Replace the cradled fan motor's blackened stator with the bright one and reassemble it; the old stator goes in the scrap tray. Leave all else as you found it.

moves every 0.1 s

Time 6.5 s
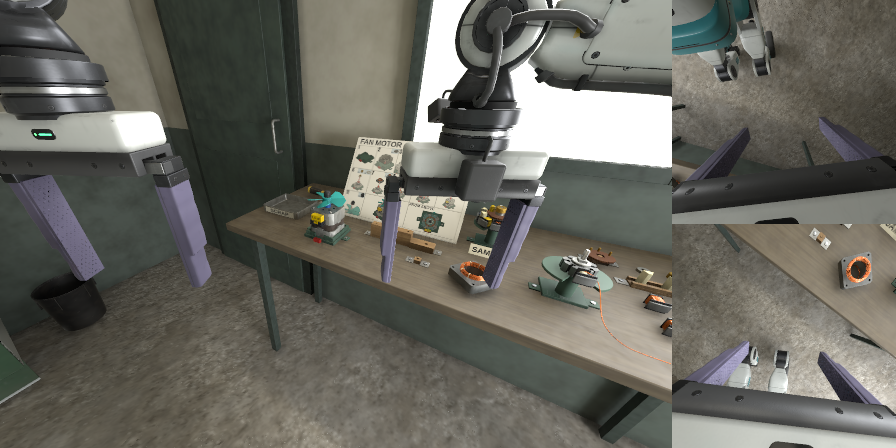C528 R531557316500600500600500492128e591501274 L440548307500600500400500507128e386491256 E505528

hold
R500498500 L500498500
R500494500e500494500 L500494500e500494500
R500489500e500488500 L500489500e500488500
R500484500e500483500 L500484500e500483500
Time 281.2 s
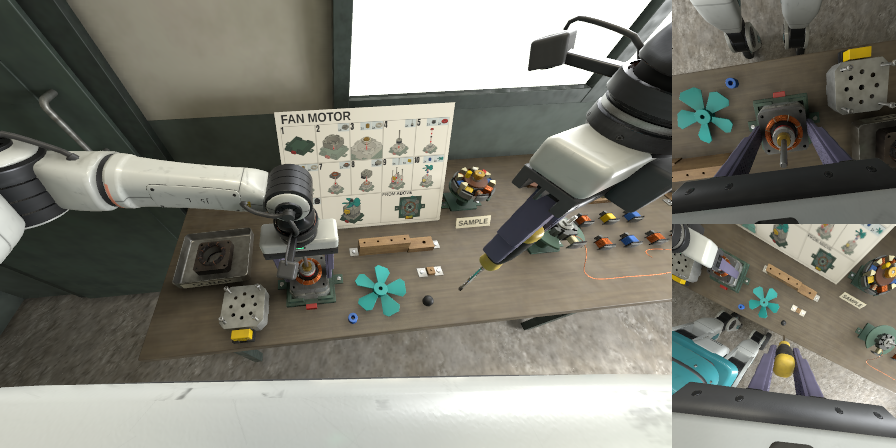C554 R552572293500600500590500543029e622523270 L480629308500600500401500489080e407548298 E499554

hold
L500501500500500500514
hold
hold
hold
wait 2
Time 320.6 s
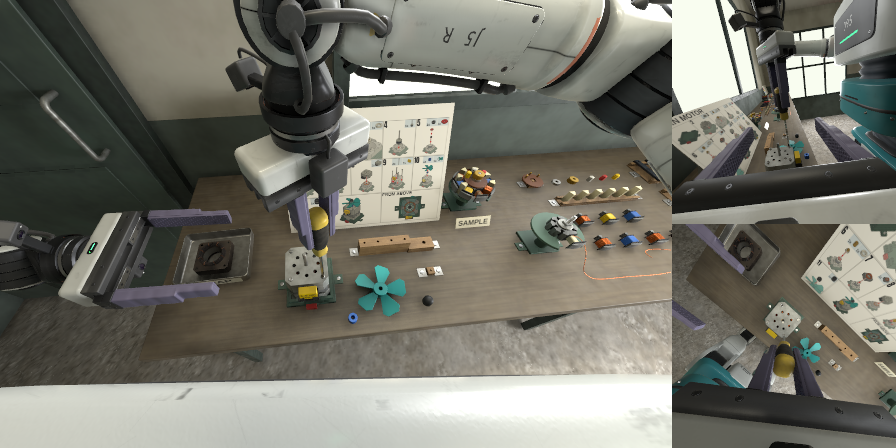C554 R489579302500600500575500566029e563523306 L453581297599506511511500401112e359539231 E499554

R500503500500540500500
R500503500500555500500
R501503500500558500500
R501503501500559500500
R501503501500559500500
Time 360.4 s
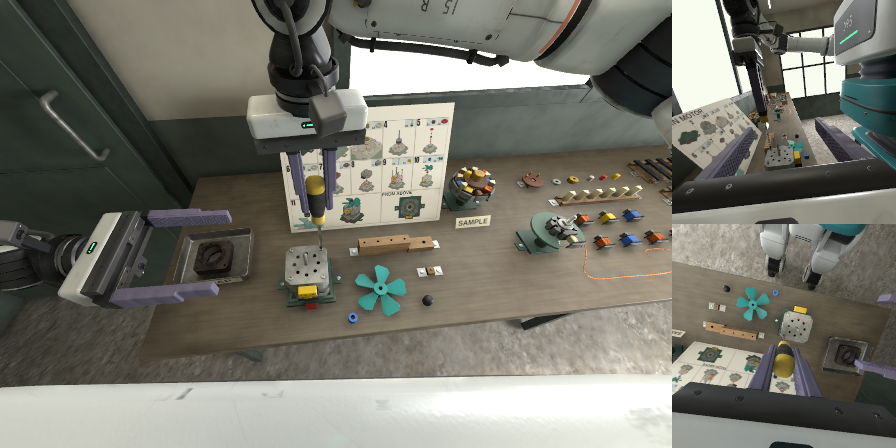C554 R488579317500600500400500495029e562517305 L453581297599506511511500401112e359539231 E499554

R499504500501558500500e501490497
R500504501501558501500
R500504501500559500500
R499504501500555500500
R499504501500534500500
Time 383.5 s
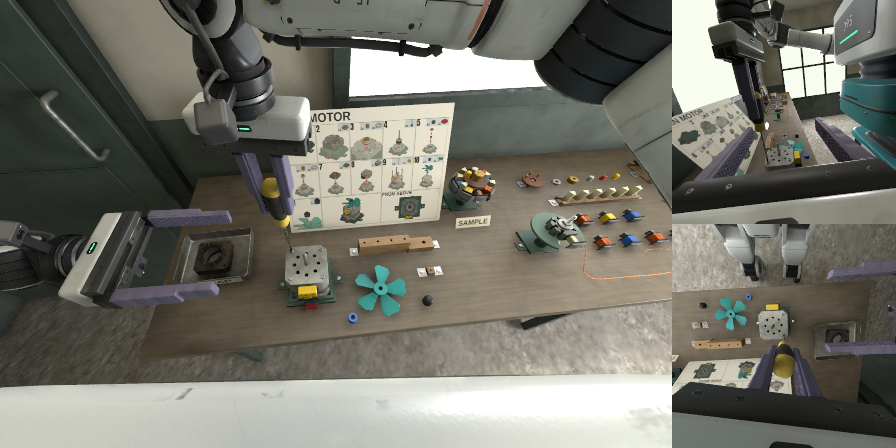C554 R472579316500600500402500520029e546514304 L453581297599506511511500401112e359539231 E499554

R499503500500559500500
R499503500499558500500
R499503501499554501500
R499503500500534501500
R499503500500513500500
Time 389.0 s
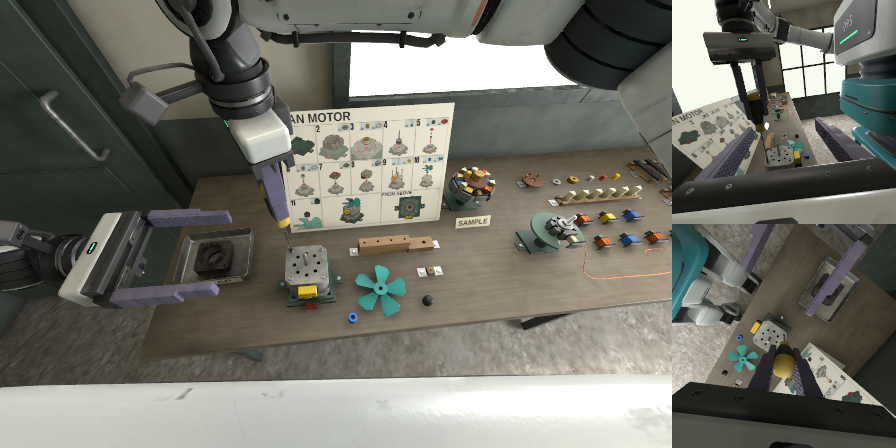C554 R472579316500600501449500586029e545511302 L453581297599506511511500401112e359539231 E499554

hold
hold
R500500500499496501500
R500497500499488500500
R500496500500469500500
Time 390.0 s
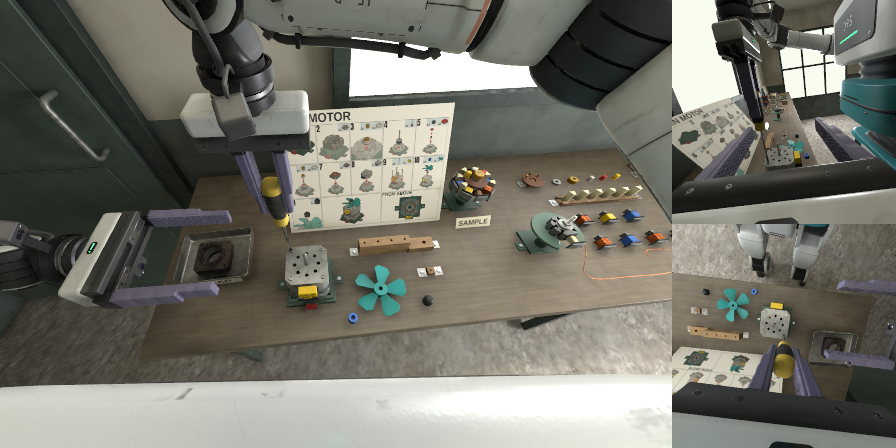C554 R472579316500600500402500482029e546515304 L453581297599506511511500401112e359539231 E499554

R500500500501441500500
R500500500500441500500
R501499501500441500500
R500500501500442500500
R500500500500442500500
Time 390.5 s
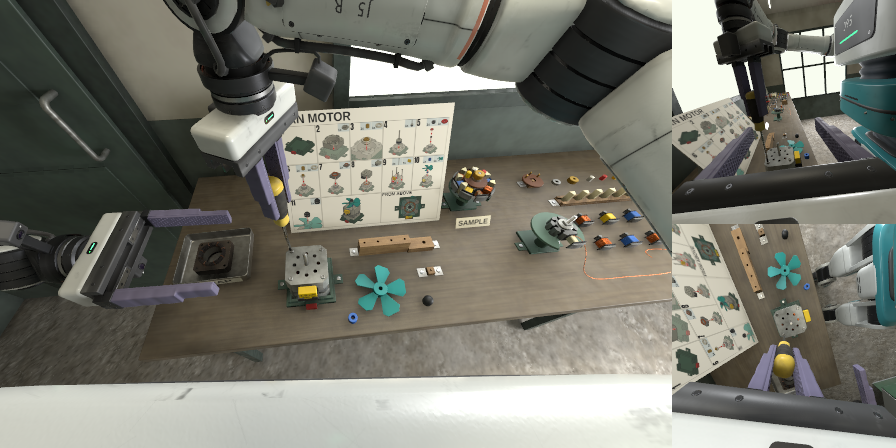C554 R472579316500600500474500404029e546519305 L453581297599506511511500401112e359539231 E499554

R500500500500441500500
R500500501500441500500
R500500501500441500500
R500500500500441500500
R500500500501441500500
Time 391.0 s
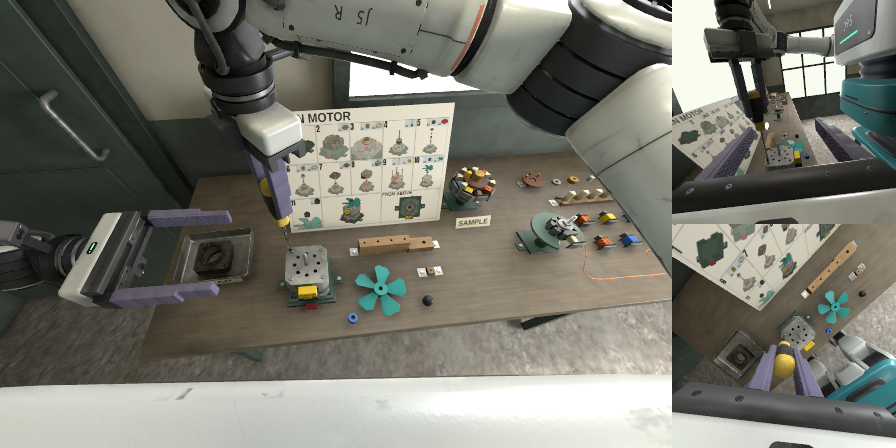C554 R472579316500600500576500435029e546522305 L453581297599506511511500401112e359539231 E499554

R499500500501442500500
R499499500500442500500
R499499500500441499500
R500501500500443499500
R500504500500453500500
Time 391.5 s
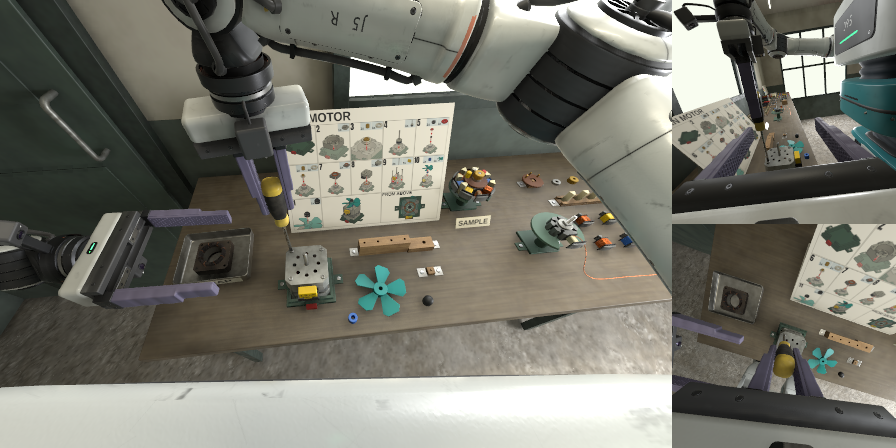C554 R472579316500600500593500536029e545524306 L454581297599506511511500401112e359539231 E499554

R499505500500470500500
R500504499500506500500
R500503500500540500500
R500503500500555501500
R500503500499558501500
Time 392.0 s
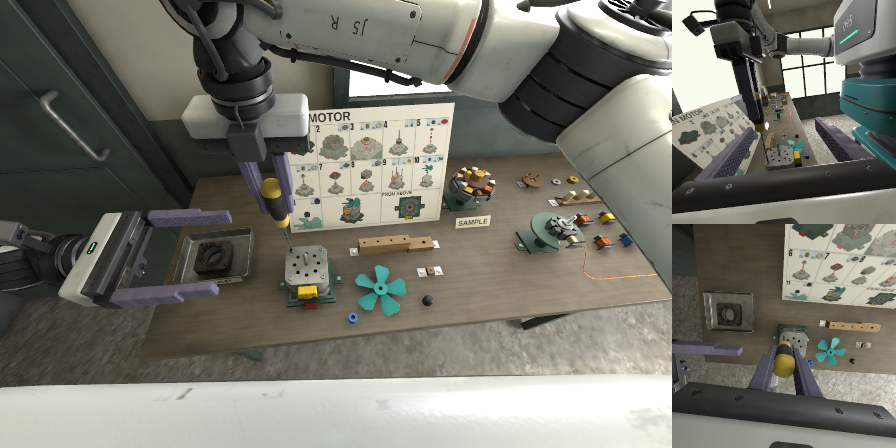C554 R472579316500600501600500493028e545524306 L453581297599506511511500401112e359539231 E499554

R500503500499559501500
R500503499500559501500
R500503499500558500500
R500503500499558501500
R500503500499559501500
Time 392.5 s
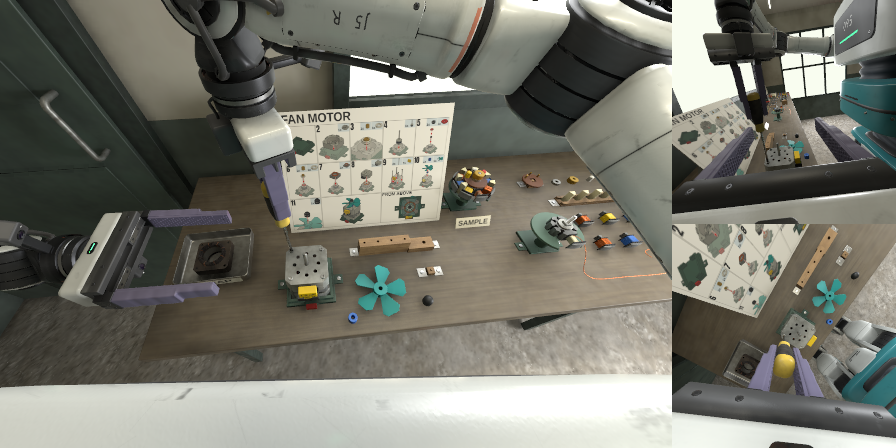C554 R472579316500600500550500413028e546522305 L454581297599506511511500401112e359539231 E499554

R500503499500559501500
R499503499500558500500
R499503499500558501500
R499503499500559501500
R499503499500559501500
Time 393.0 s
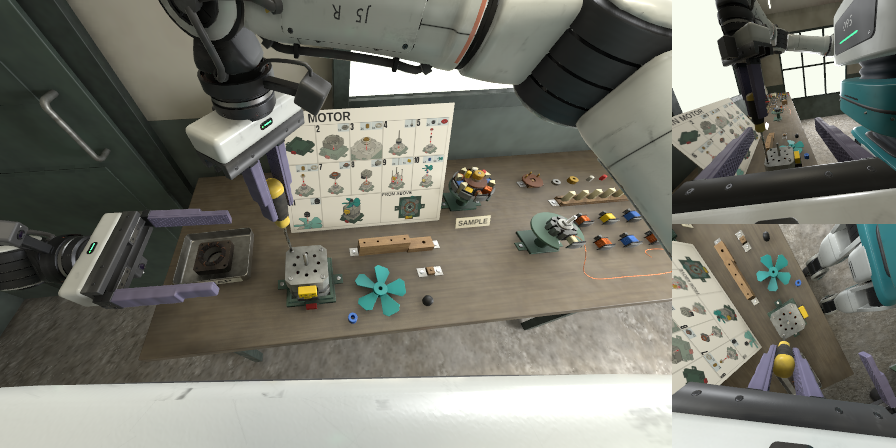C554 R472579316500600501446501416028e546520305 L453581297599506511511500401112e359539231 E499554

R499503500499558501500
R499503500499558501500
R499503500500559501500
R499503500500559501500
R499503500500558501500
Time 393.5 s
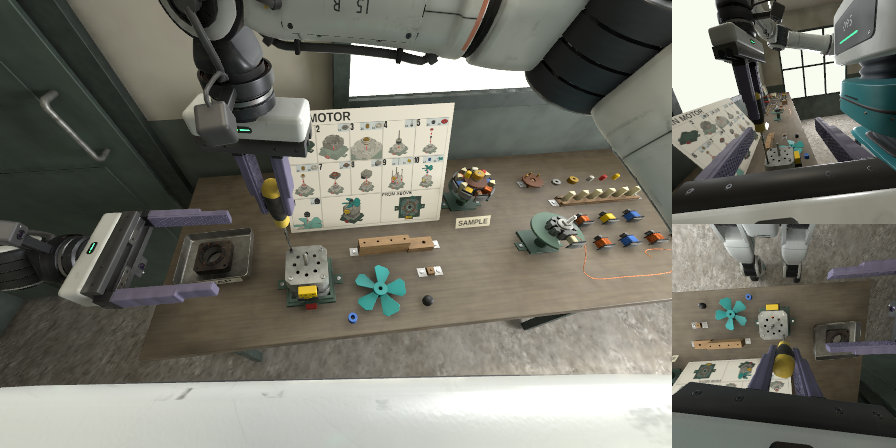C554 R472579316500600500402500520028e546516304 L453581297599506511511500401112e359539231 E499554

R499503500500558500500
R499503500500559500500
R499503501500555501500
R499503501500534501500
R499503501499513500500
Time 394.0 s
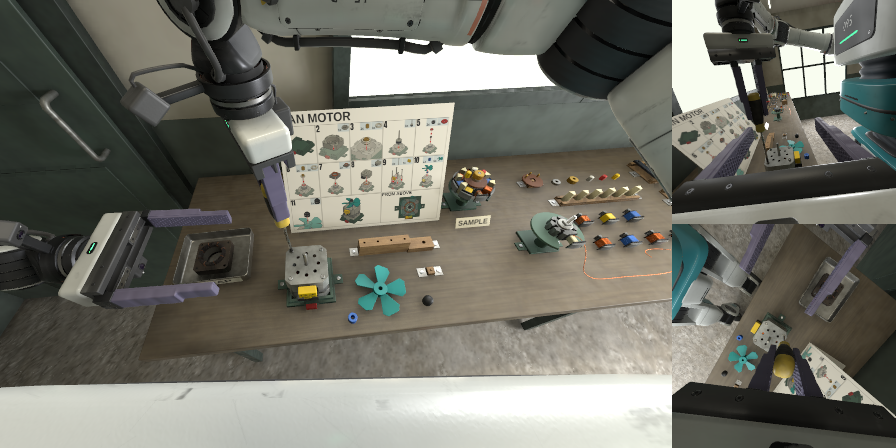C554 R472579316500600500449500586028e546513303 L453581297599506511511500401112e359539231 E499554

hold
R500503500500501501500
hold
hold
R499500500500496500500
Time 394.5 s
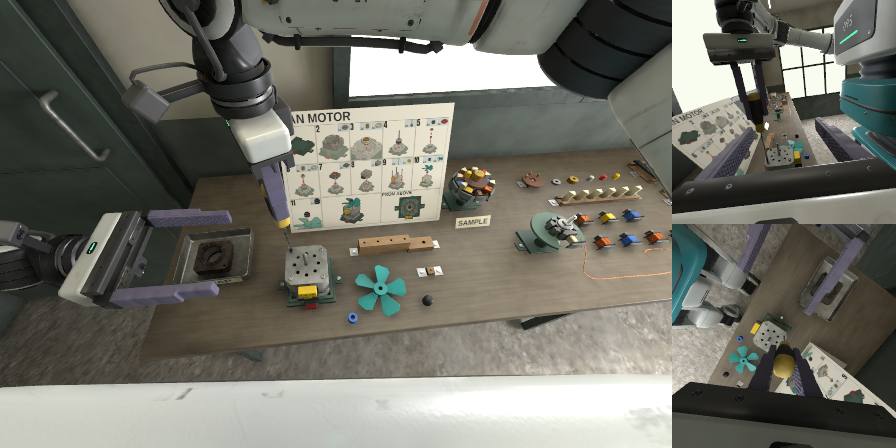C554 R472579316500600500450500586028e546513303 L453581297599506511511500401112e359539231 E499554

R499497500500488500500
R500496500500469500500
R501498499500451501500
R501500500500443501500
R501500500500442500500
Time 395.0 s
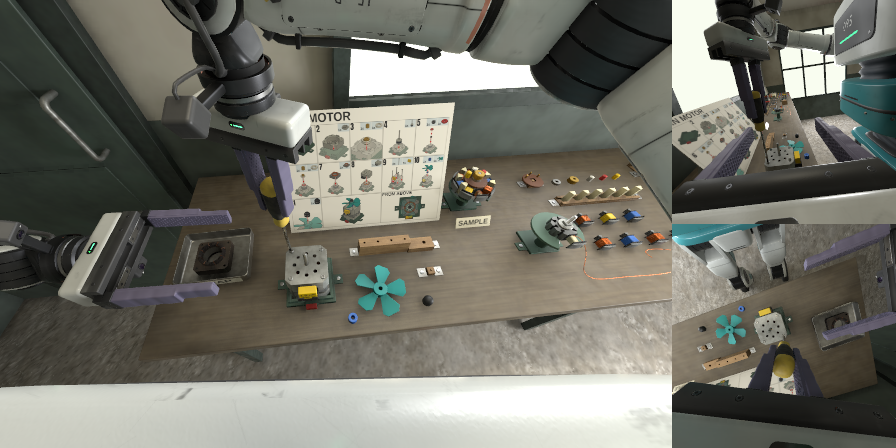C554 R472579316500600500403500526029e546515304 L453581297599506511511500401112e359539231 E499554

R500500500501442500500
R500500500500441500500
R501500501500441500500
R501499500500441500500
R501500500501441500500
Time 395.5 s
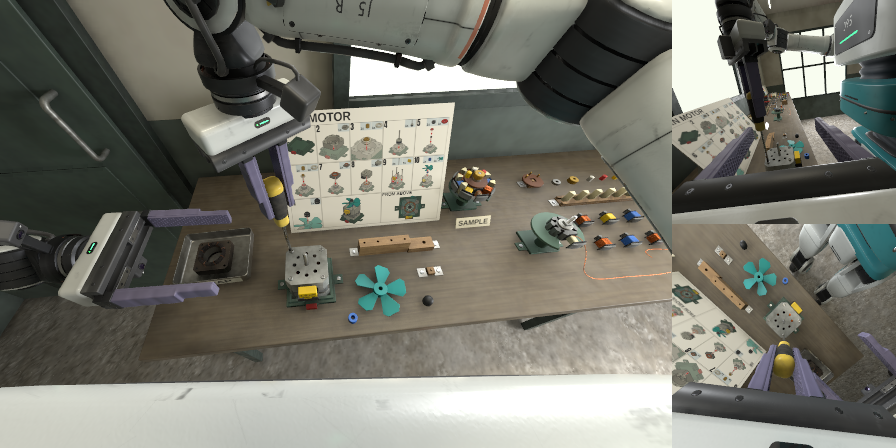C554 R472579316500600500435500424029e546519305 L453581297599506511511500401112e359539231 E499554

R500500501501442500500
R500500501500442500500
R500500500500441500500
R500500500500441500500
R500500500500441499500
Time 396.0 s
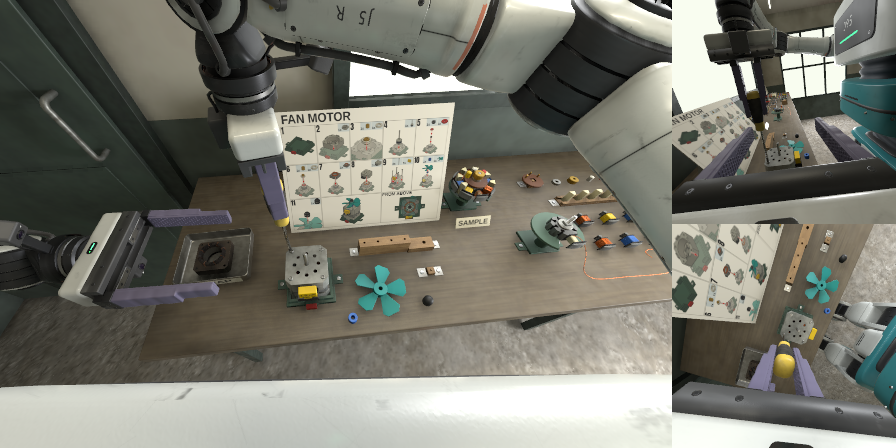C554 R472579316499600500529500404028e546522305 L453581297599506511511500401112e359539231 E499554

R499500501500441499500
R499500501500441500500
R500500500500442500500
R500499500500442500500
R499499500500441500500
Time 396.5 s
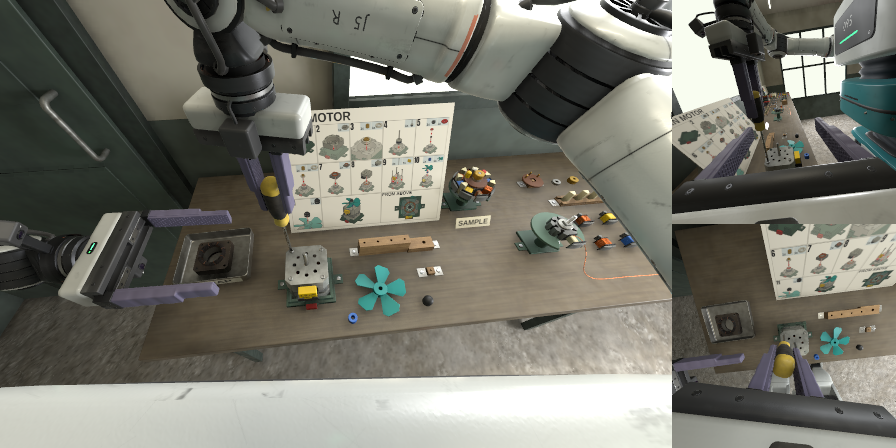C554 R472578316500600500600500496028e545524306 L453581297599506511511500401112e359539231 E499554

R499501500501443500500
R499504500501453500500
R500505499500470500500
R500504500500506500500
R500503500500540500500
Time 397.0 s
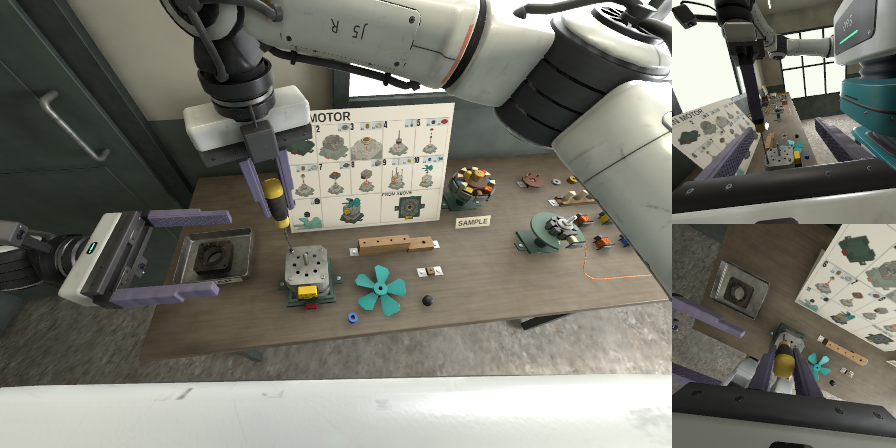C554 R472580316500600501594500535028e545526306 L453581297599506511511500401112e359539231 E499554

R500503500499555500500
R500503500499558501500
R500503499500559501500
R500503499500559501500
R500503500499558501500
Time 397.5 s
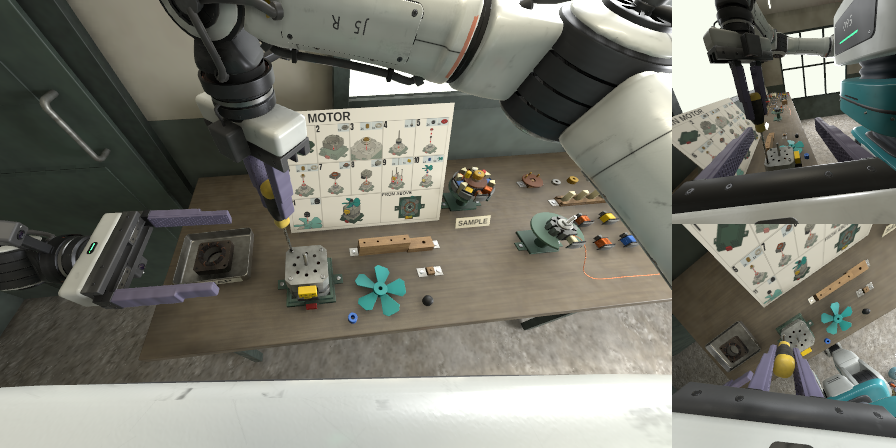C554 R472580316500600501575500433028e546524306 L453581297599506511511500401112e359539231 E499554

R500503500499558501500
R500503499500559501500
R500503499500559501500
R499503499499558501500
R499503500499558501500
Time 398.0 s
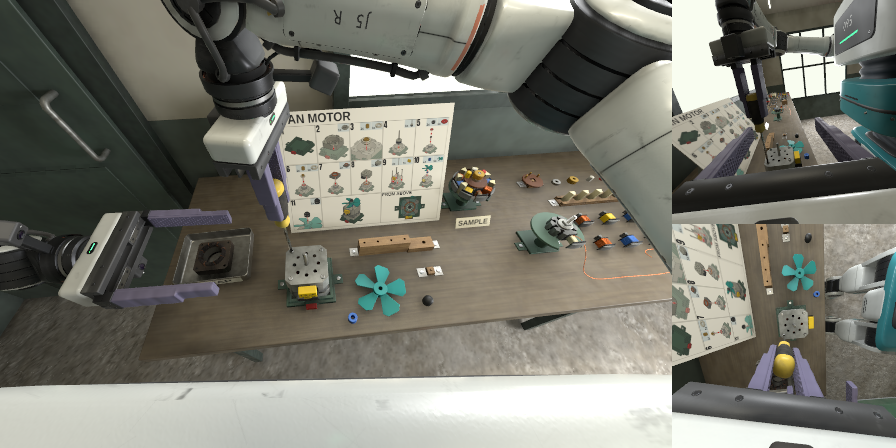C554 R472580316500600500476500403028e546522305 L453581297599506511511500401112e359539231 E499554

R499503499500559501500
R499503499500559501500
R499503500500558501500
R499503500499558501500
R499503500500559501500
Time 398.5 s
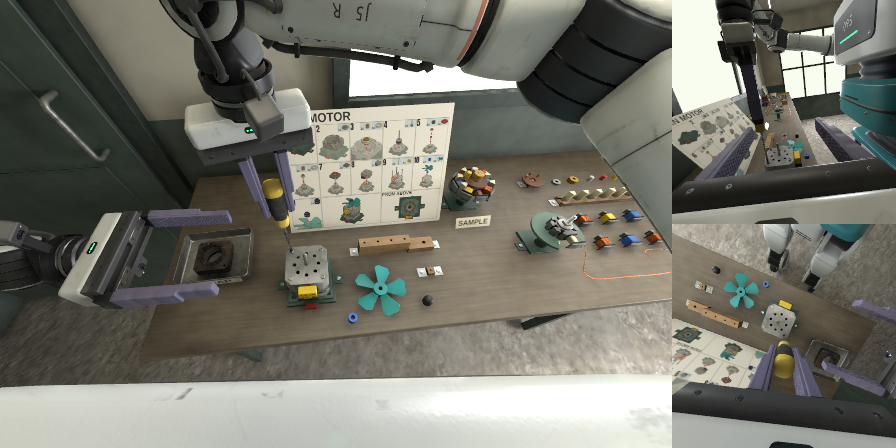C554 R472580316500600500406500466028e546519305 L453581297599506511511500401112e359539231 E499554

R499503500500559501500
R499503500500558501500
R499503501500558501500
R499503501499559500500
R499503501499555500500
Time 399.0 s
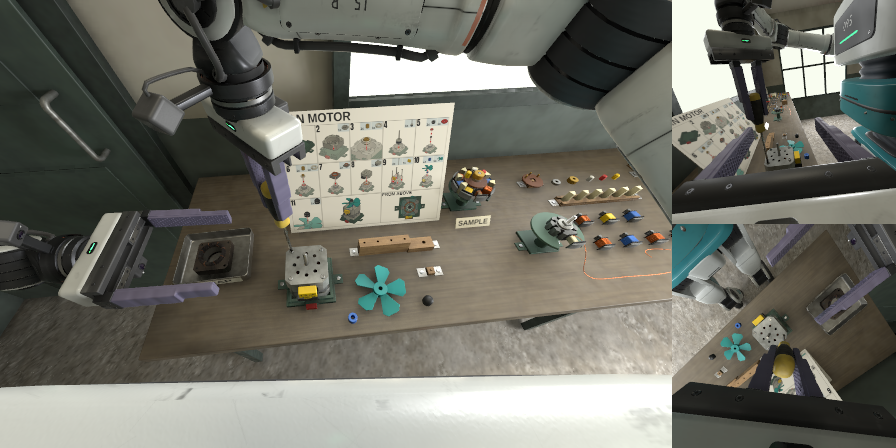C554 R472580316500600500427500568028e546515304 L453581297599506511511500401112e359539231 E499554

R499503500500534500500
hold
R500503500500503501500
hold
hold
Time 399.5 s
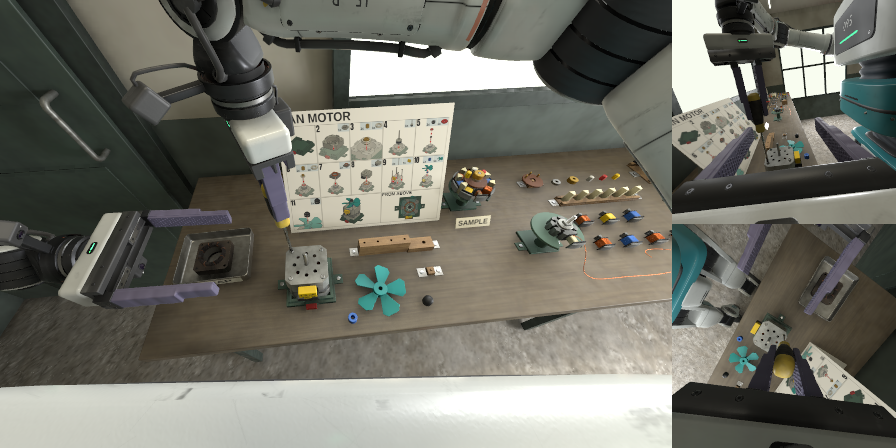C554 R472580316500600500450500587028e546514304 L453581297599506511511500401112e359539231 E499554

R499500500500496500500
R499497500500488500500
R500496500500469500500
R501498500500451500500
R501500500500443500500
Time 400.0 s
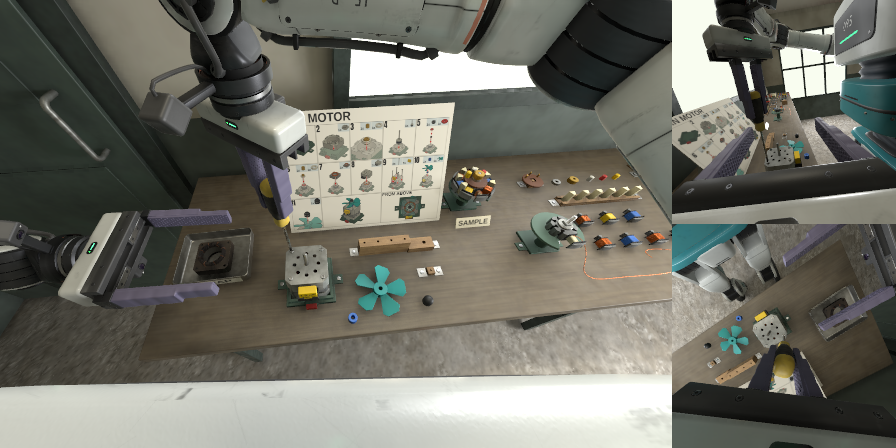C554 R472579316500600500411500547028e546515304 L453581297599506511511500401112e359539231 E499554

R500500500500442500500
R500500500500442500500
R501500500500441500500
R501500500500441500500
R501500500500441500500
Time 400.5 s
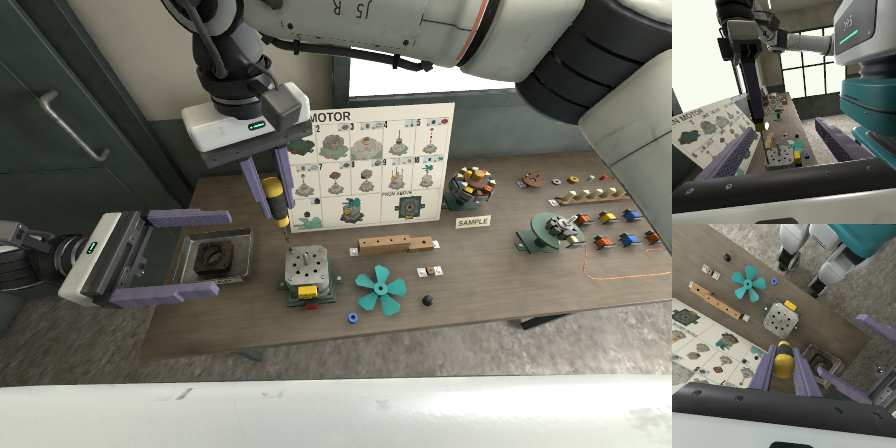C554 R472579316500600500420500441028e546519305 L453581297599506511511500401112e359539231 E499554

R500499501500441500500
R500499501500442500500
R500500500500442500500
R500500500500441500500
R500500500500441500500
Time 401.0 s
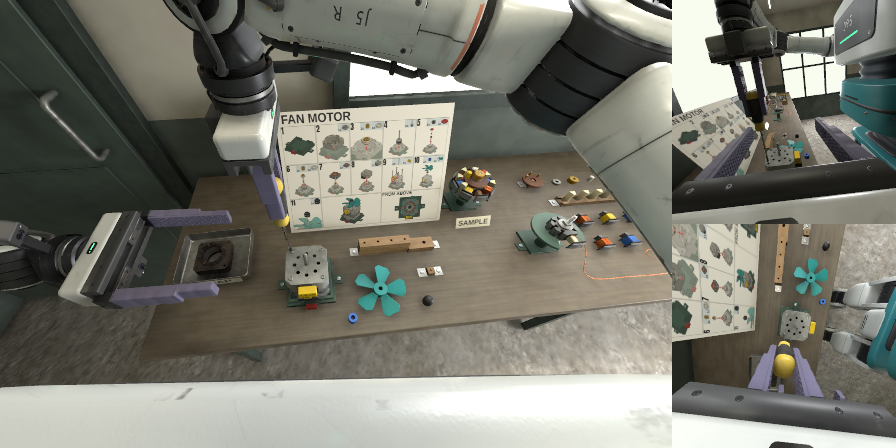C554 R472579316500600500518500402028e546522305 L453581297599506511511500401112e359539231 E499554

R500500501500441500500
R500500501500441500500
R500500500500442500500
R499500500500442500500
R499500500500441500500
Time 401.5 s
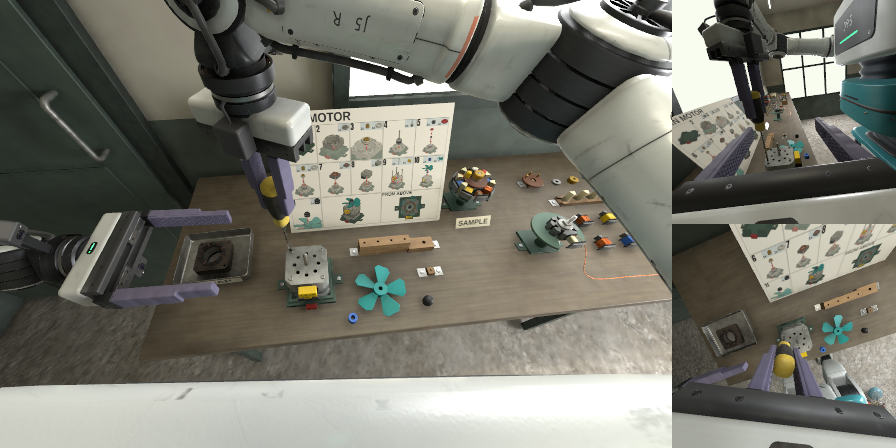C554 R472579316500600500593500463028e546524306 L453581297599506511511500401112e359539231 E499554

R499500500500441500500
R499500500501443500500
R500503500501453500500
R500506499500471500500
R500504500500507500500
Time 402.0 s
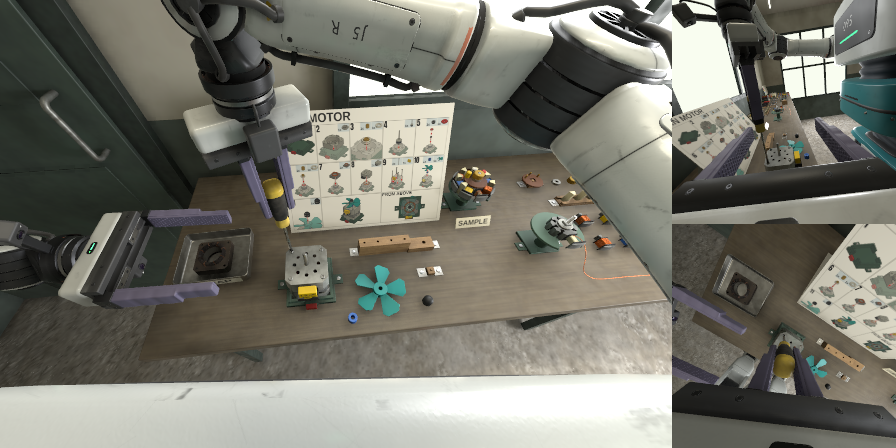C554 R472580316500600500587500550029e545526306 L453581297599506511511500401112e359539231 E499554

R500503500500540500500
R500503500499554500500
R500503500499558501500
R500503500500559501500
R500503499500558500500
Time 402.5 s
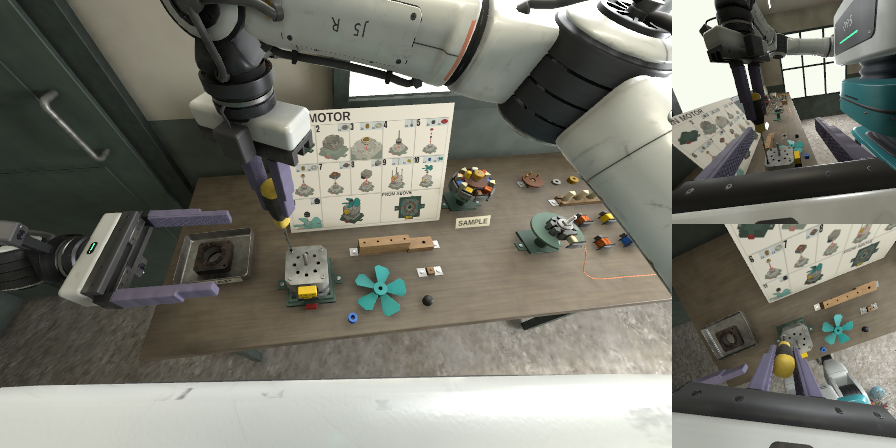C554 R472580316500600501587500451028e545525306 L453581297599506511511500401112e359539231 E499554

R500503500500558501500
R500503500499559501500
R500503500499559501500
R500503499500558501500
R499503499500558501500
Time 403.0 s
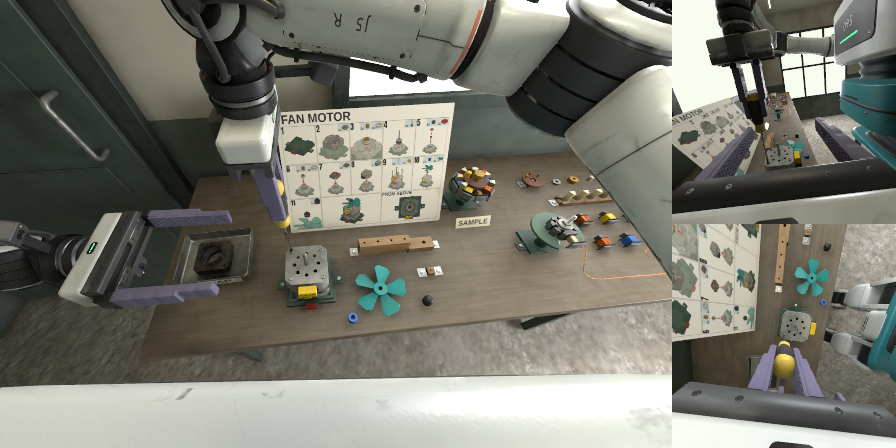C554 R472580316500600501497501400028e546523306 L453581297599506511511500401112e359539231 E499554

R499503499500559501500
R499503500500559501500
R499503500500558501500
R499503500500558501500
R499503500500559501500
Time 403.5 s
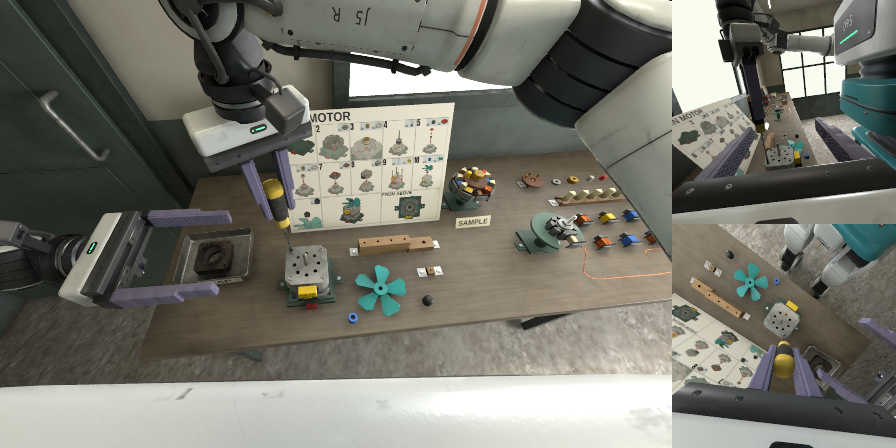C554 R472580316500600501410501456028e546520305 L453581297599506511511500401112e359539231 E499554

R499503500500559501500
R499503500500559501500
R499503501500559501500
R499503501499560501500
R499503501499560501500
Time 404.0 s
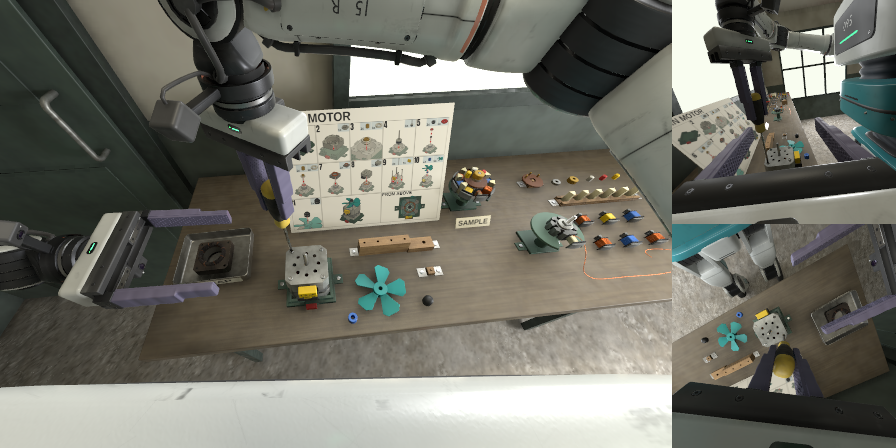C554 R472580316500600500419500559028e546517304 L453581297599506511511500401112e359539231 E499554

R499503501500556500500
R499503501500536500500
R500503501500515501500
hold
hold
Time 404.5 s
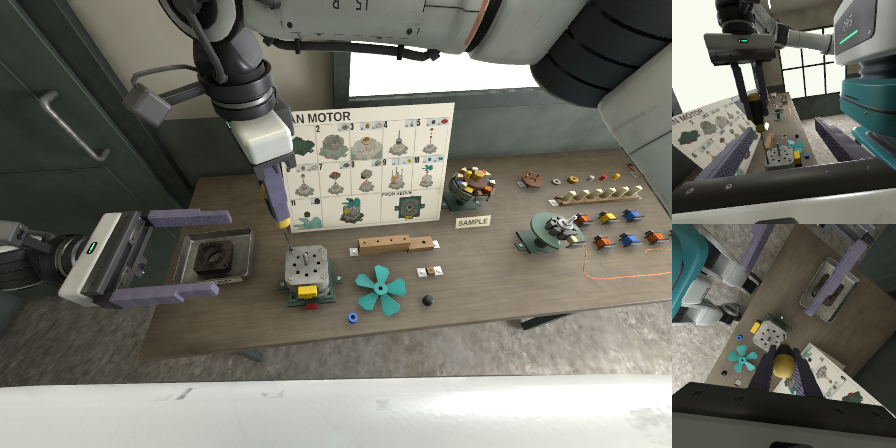C554 R472580316500600500448500585028e546515304 L453581297599506511511500401112e359539231 E499554

R499496500500497500500
R499489500500487500500
R500490499500469500500
R501496497500453500500
R501500495500446500500
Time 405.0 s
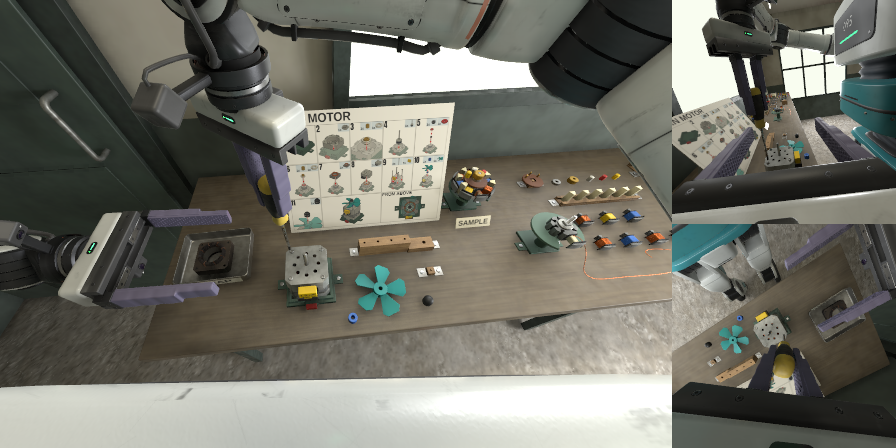C554 R472577315500600500411500546028e546515304 L453581297599506511511500401112e359539231 E499554

R502500493500444500500
R502500491500444500500
R502500490500444500500
R501499489500444500500
R501500488500444500500
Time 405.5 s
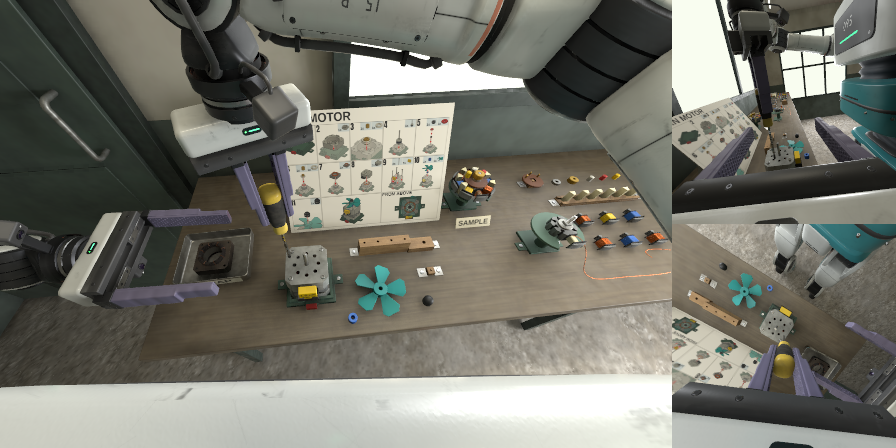C554 R473577309500600500417500444028e547518305 L453581297599506511511500401112e359539231 E499554

R502500488500444500500
R502500488500444500500
R501500488500444500500
R501500488500444500500
R501500490500444499500
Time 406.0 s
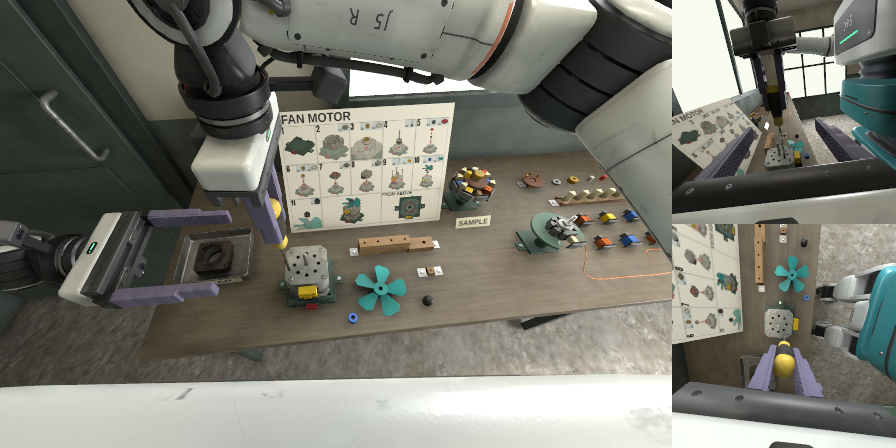C554 R474577303499600500499500400028e548522305 L453581297599506511511500401112e359539231 E499554

R501500492500444499500
R500500493500444500500e501495499
R500500495500444500500e502494499
R500499498500445500500
R499500499500445500500
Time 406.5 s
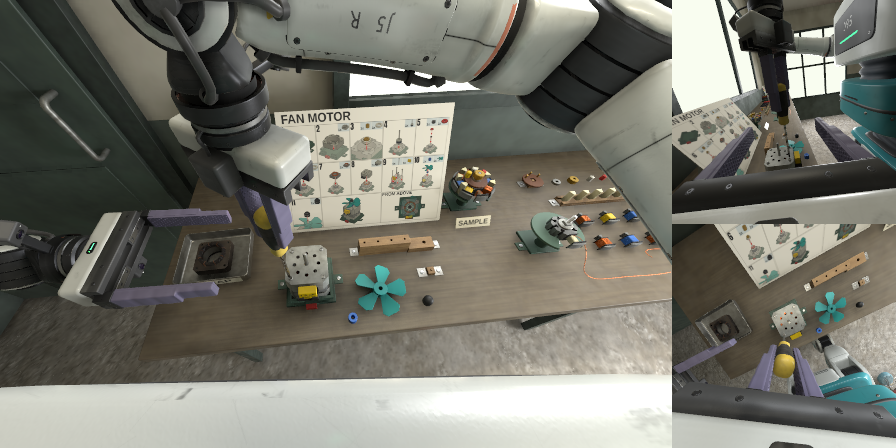C554 R474576300500600500592501461028e548522306 L454581297599506511511500401112e359539231 E499554

R500500500500444500500e499501500
R500500500500444500500e500494499
R499500500500444500500
R499500500500444500500
R500500500501444500500
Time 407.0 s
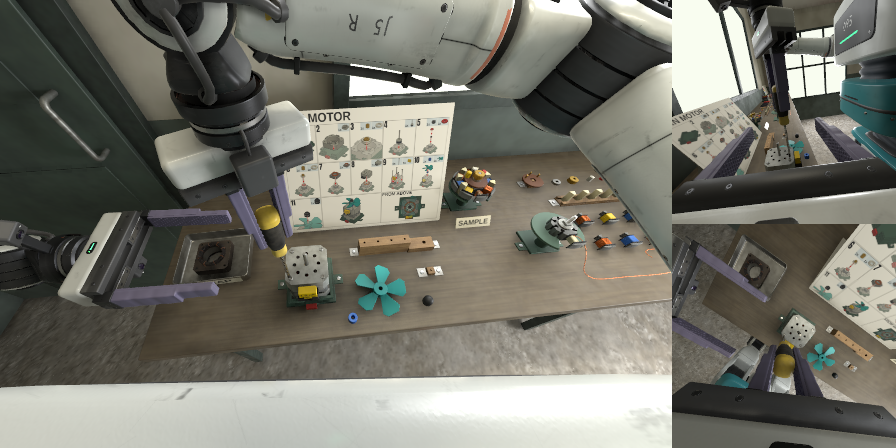C554 R473577300499600500579501562028e547523306 L453581297599506511511500401112e359539231 E499554

R500500500501448500500
R500499499500468500500
R500499500500489499500
R500500500
R500500500500500500500
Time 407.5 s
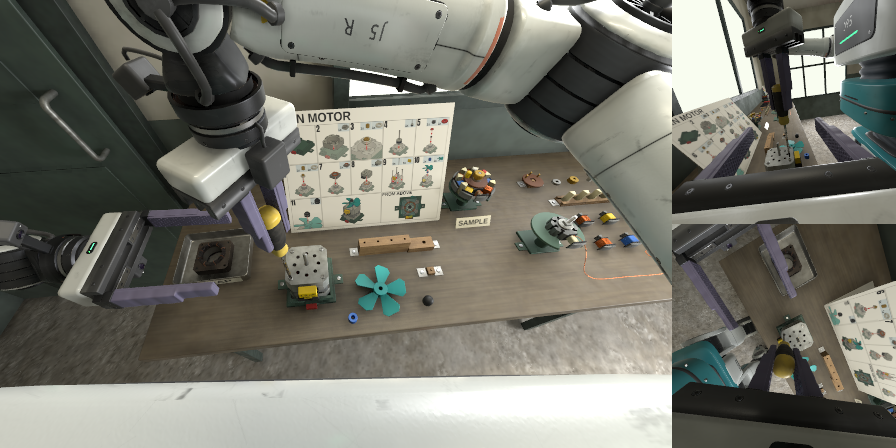C554 R473577300500600500549500587028e547524306 L454581297599506511511500401112e359539231 E499554

hold
hold
hold
R499506500
R499510501500503500500
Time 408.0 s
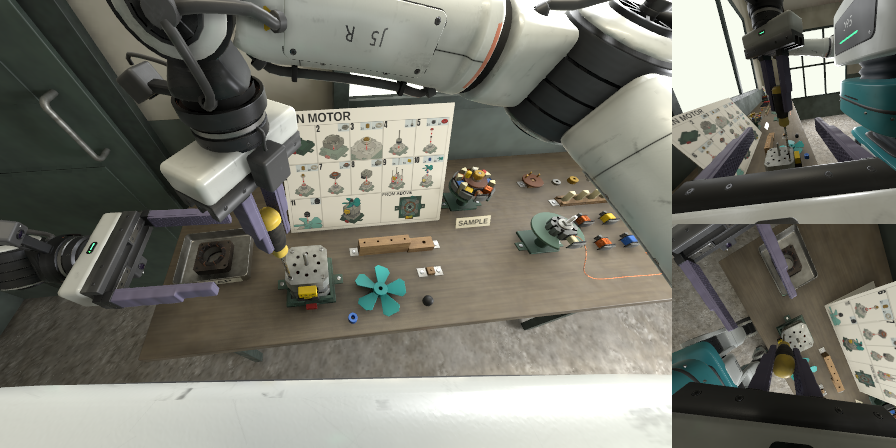C554 R473578300500600500549500587029e547525306 L454581297599506511511500401112e359539231 E499554

R500507501500523500500
R500504500500544500500
R500504500500554500500
R500504500500556500500
R501504500500556501500
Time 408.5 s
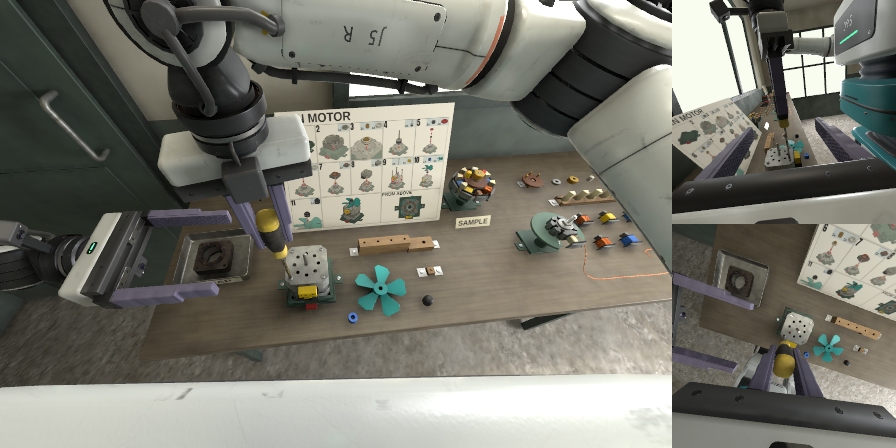C554 R473578300500600501598499519028e547523306 L453581297599506511511500401112e359539231 E499554

R501504500500555501500
R500504500499555501500
R500504500499556500500
R499504499500556501500
R499504499500556501500e502490498
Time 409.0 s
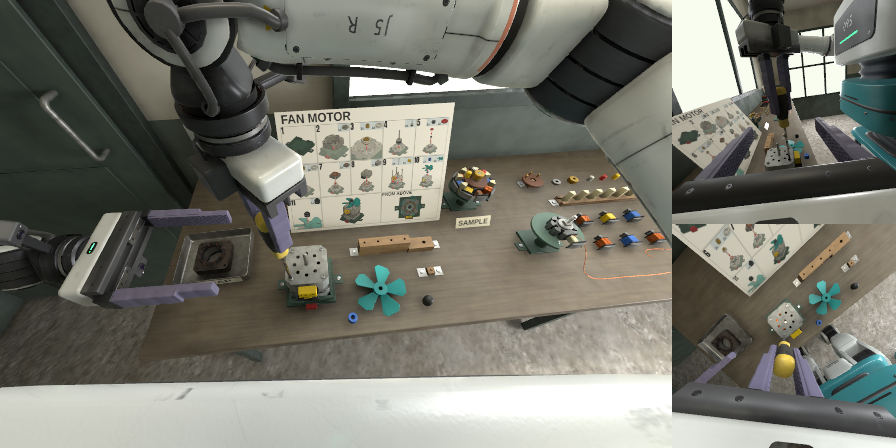C554 R474578300500600501565500424028e548519305 L453581297599506511511500401112e359539231 E499554

R499504499500556501500
R499504499500556501500
R499504499500555501500
R499504500500555501500
R499504500500556501500
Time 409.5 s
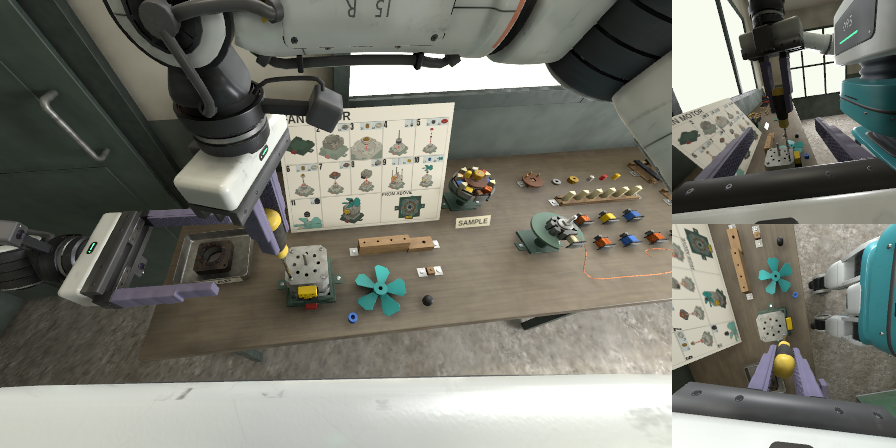C554 R474578300501600500477501403028e548514304 L453581297599506511511500401112e359539231 E499554

R498504500500556501500
R498504500500556501500
R498504500500556501500
R498504500501556501500
R498505500501556501500
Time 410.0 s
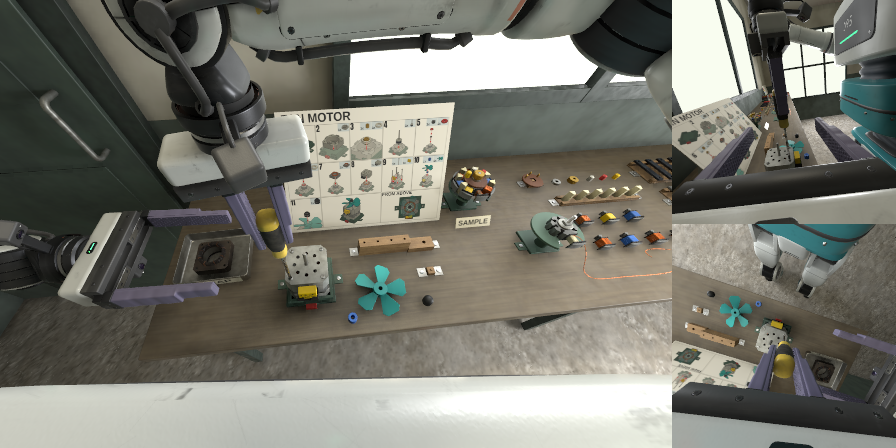C554 R473579300501600500401501483028e548508302 L453581297599506511511500401112e359539231 E499554

R499504500501555501500
R499504501501555501500
R499504501500556501500
R499505501500552501500
R499504501501533501500
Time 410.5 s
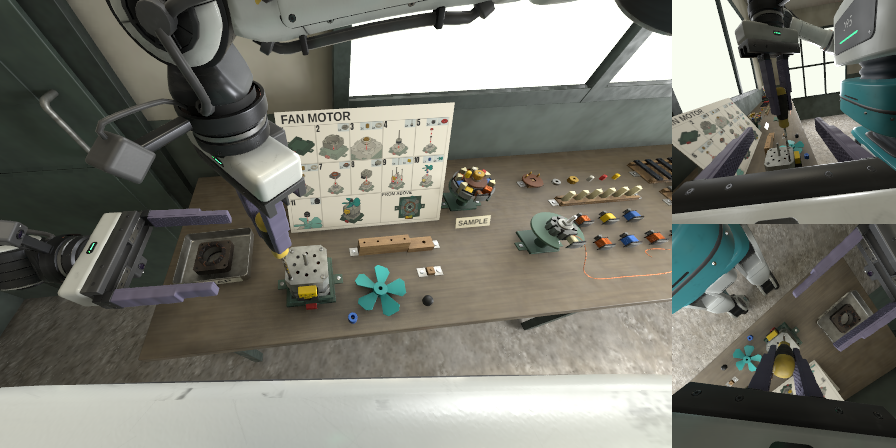C554 R473579300500600500431500572028e548502299 L453581297599506511511500401112e359539231 E499554

hold
hold
hold
R499501501500495500500
R499498501500487500500
